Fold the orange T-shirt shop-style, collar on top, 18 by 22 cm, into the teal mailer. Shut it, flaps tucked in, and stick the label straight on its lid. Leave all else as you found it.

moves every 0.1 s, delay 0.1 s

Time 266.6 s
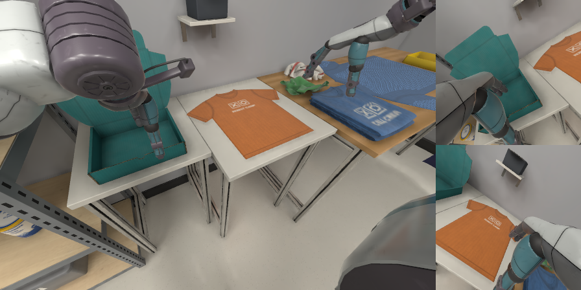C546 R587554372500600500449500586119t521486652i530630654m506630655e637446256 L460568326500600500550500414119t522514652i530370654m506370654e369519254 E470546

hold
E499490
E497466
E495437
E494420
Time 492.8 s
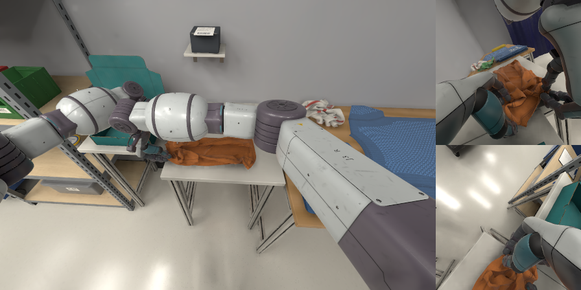C548 R446638357564575516424563513000t522546653i530567655m506566655e541568329 L449637387517597481402519505055t521479653i530404655m505404655e374571302 E500548

Rt500507499
Rt500510497i499492497m500497499 L500501500
Rt502522493i499484494m501493497
Rt503531488i498477491m501490495
Rt503533487i498476490m501490495
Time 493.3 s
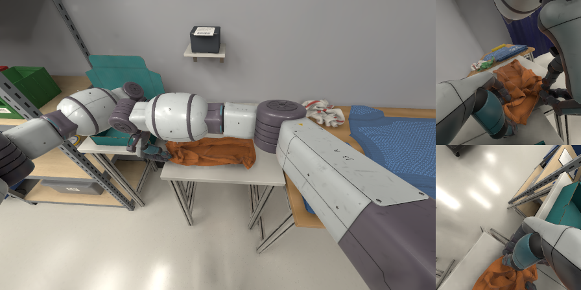C548 R446638357564575516423563513000t522547654i530566656m506561655e541568329 L449638387517597481402519505054t521479653i530404655m505404655e374571302 E500548

Lt501501500
Rt503533486
hold
Lt500501500
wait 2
Lm500501500
L500501500t500499500i500501500m500502500
L501502500t500497500i500503500
L501503500t500493499i500505499m500503499
Lt501486498i499509498m500505498
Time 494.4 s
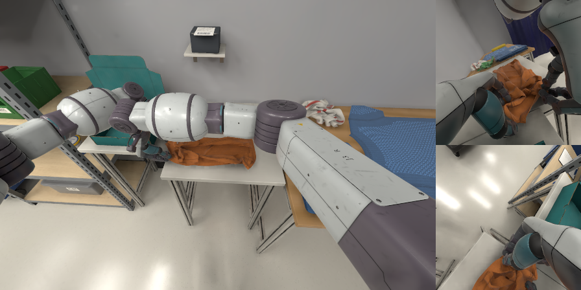C548 R446638357564575516424563513000t521547654i530565656m505560655e541568329 L449638387517597481402518505052t522479653i530406655m506406655e374571302 E500548

R500501500 L501503500t501481497i499512498m500507498
L502502501t501480496i500513498m500508499
Lt501486497i500510498m500507499
L501500500t500493499i500506499m500506500
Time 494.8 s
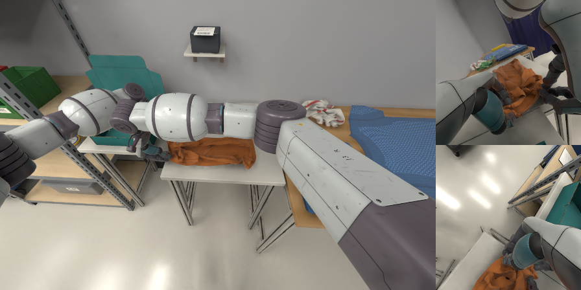C549 R446638357564575516424563513000t521547654i530565656m505560655e541568329 L450639387517597481402519505019t523457650i530420652m506414653e375571302 E500548

L501501499t499503502i500500501
Lt499510503i500495502m500500501
L501501500t499509503i500496502m500500501
L501501500
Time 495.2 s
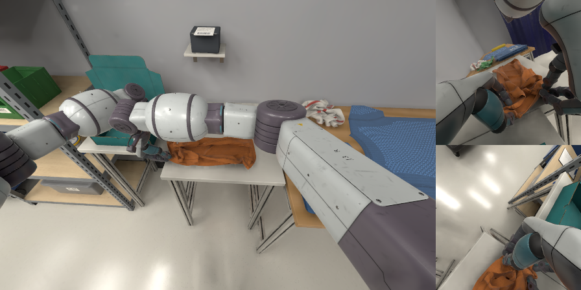C548 R446638357564575516424563513000t521547654i530565656m505560655e541568329 L450639387517597481402519505020t522460651i530420653m506418653e375572302 E500548

L502501500i500500501
L501502500t500499500i500503500m500502500
L501503500t500497499i500504499m500503500
L501503500t500491498i500507498m500504499e500499501
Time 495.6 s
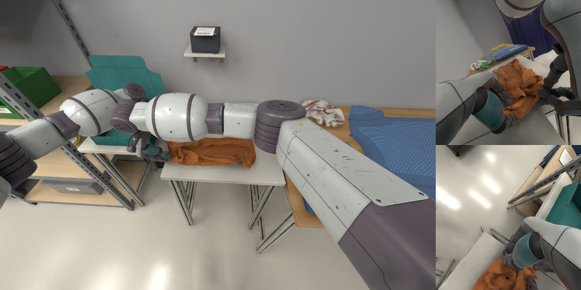C548 R446638357564575516423563513000t521547654i530565656m505560655e541568329 L451639387517597481402519505021t522462652i530421654m506419654e375572302 E500548

L502503500t501487497i500509498m500505499e500498501
Lt500492498i500504499m500502499
Lt500497500i500499501m500501501
L504503499t500499500i500496501
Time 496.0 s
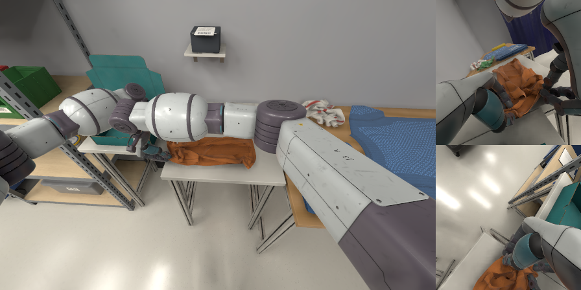C548 R446638357564575516424563513000t521547654i530565656m505560655e541568329 L451639387517597481402518505013t522459652i530428652m506423653e375571302 E500548

Li500497501
L504504500t500497500i500499501
L503504500
Li500501500
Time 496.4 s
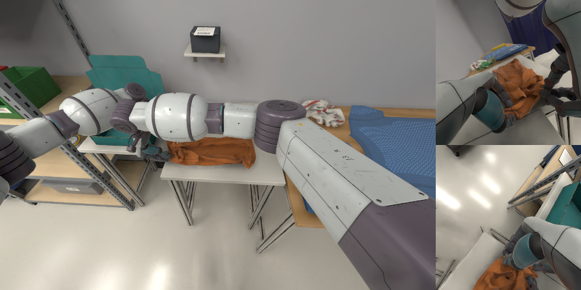C548 R446638357564575516424563513000t521547654i530565656m505560655e541568330 L451639388517597482402518505018t523462653i530425654m506423654e375571303 E500548

Lt499494499i500502500m500501500
L503505499
hold
Lt499493499m500501500
hold
Li500501500m500501500
Li500502499m500502499
Lt500492498
Lm500502500
hold
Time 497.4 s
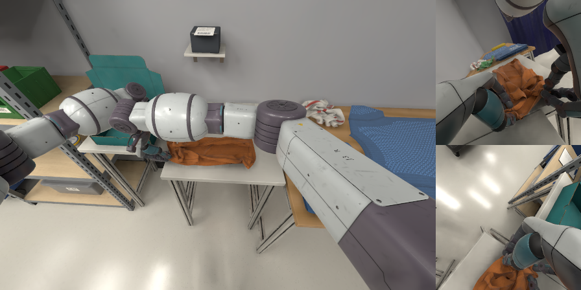C548 R446638357564575516424563513000t521547654i530565656m505560655e541568330 L451638387517597482402518505014t522461653i529428653m506426653e375570303 E500548

hold
R501498501500500501500 L503504500
R502497500500499502500 L504502500500500500500
R504494500500499503500 L504499499
R505492499499499504500 L505496499500500501500
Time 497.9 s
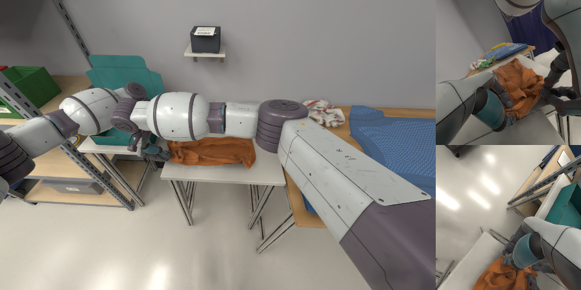C548 R447637357563576517422562512000t521547654i530565656m505560655e542568330 L452638387516597482402517505013t522461653i529428653m506427654e375570302 E500548

R505490500499499505500 L503493500
R505490499499499506500 L502490500500500501500t500497499i500501500
R505490499499499505500 L501491500500499502500t500497499i500502500
R505491499499499505500 L501492500500499502500t500496499m500501499
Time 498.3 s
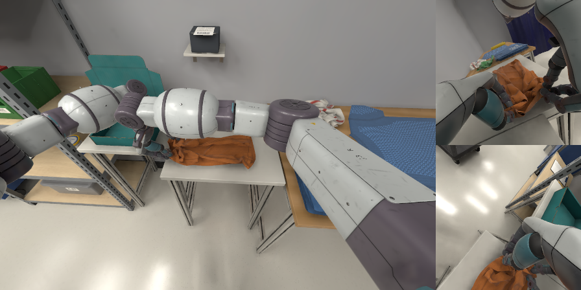C548 R448633357557581517418556511000t521547654i530565656m505560655e548568330 L453635387514597482401515505005t522454651i529429653m506427654e375569302 E500548

R503494500 L501494500t500496499i500503499m500502499
R502496500499500502500 L501495500500500501500t500495499i500503499
Lt500494499i500504499m500502500
Li500504499m500502500
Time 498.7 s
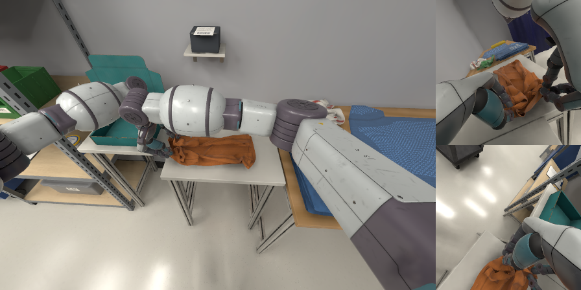C548 R449631357553583517415552510000t521547654i530565656m505560655e553568330 L453633387512598482401513504002t523452651i530430653m506428653e374567303 E500548

Lt500494498i500505499m500503499
Lt500493498
Li500506498m501503499
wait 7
R502499500500500502500 L501499500
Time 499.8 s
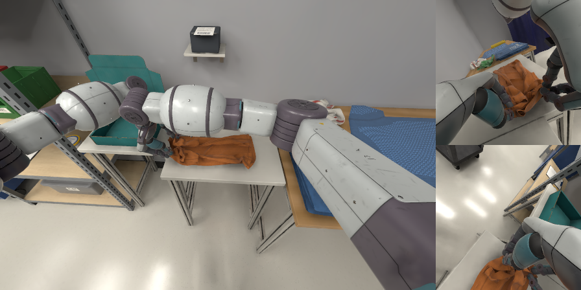C548 R449631357553583516415552510000t521547654i530565656m505560655e553568330 L453633387512598482401513504001t522451652i530431653m506430653e374567303 E500548

R504498500500499503500 L502498500500500501500
R507496500500499505500e517499500 L504496500500500503500
R509494499500499507500 L506495500500501504500
R513492500500498509500 L507493500501501505500
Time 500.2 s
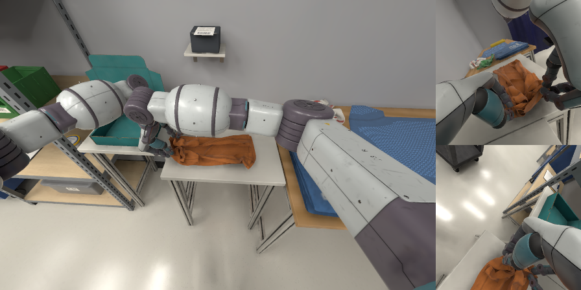C549 R451630357549586517413548509000t521547654i530565656m505560655e557568330 L454632387510598482401511504001t522451652i530431653m506430653e374567303 E500548

R515493499499498510500 L509492500501501506500
R517491499499498512500 L509491500501500506500e503487507
R517492499499498512500 L510492500501500506500
R518492499499498512500 L510492500501501507500
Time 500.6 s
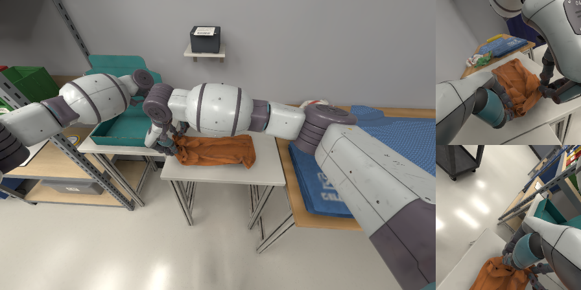C548 R456626356534592518406534506000t521547654i530565656m505560655e570571328 L457629387502599483400503505001t522452652i530431653m506430653e376563305 E500548

R518493499499498512500 L512492500501501507500
R519495500499498512500 L511493501501500507500
R519496500499498511500 L512495500501500506500
R518498500499498511500 L512496500500500506500
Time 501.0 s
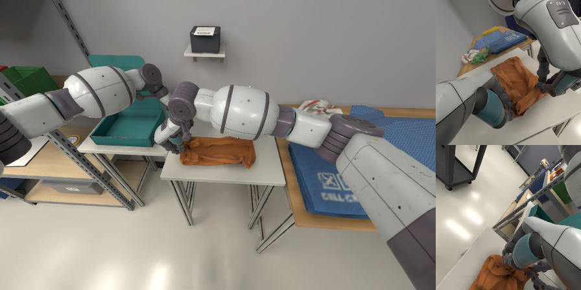C548 R463624356518597518402518503000t521547654i530565656m505560655e586575324 L461626387492599485400492506001t522452652i530431653m506430653e378559308 E500548

R517498500499498510500 L512497500500500506500
R518499500499498510500 L514497500500500506500
R519498500499498510500e531507484 L515498500501500506500t500492497
R521499500499498510500 L517497500501500506500e513491511
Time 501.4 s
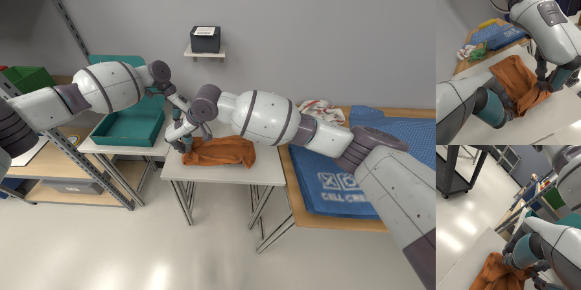C548 R470623356503598517400503500000t521547654i530565656m505560655e599580317 L466625387483597485401484506001t522452652i530431653m506430653e382556312 E500548

R521498500499499510500 L518498500500500506500e514491510
R522499500499499510500 L519497501500500506500e516491511
R522500500499498509500 L519499501500500506500e517494511
R522500500499498509500 L520499500501500506500e517494511
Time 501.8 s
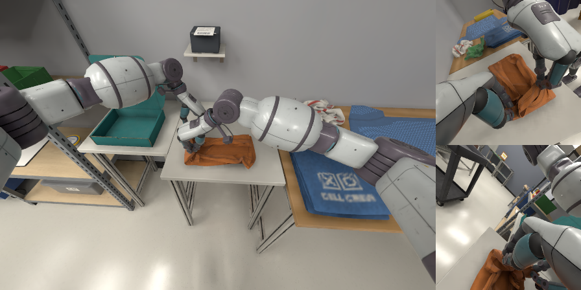C548 R478622356489598516401489498000t521547654i530565656m505560655e612583309 L473624387475596486403475506001t522452652i530431653m506430653e388553316 E500548

R522500500499499509500 L521498500501500505500e517494510
R523500500499499509500 L520498500501500505500e517493510
R522500500499499508500 L520499500500500505500
R521501500499499507500 L519500500500500505500
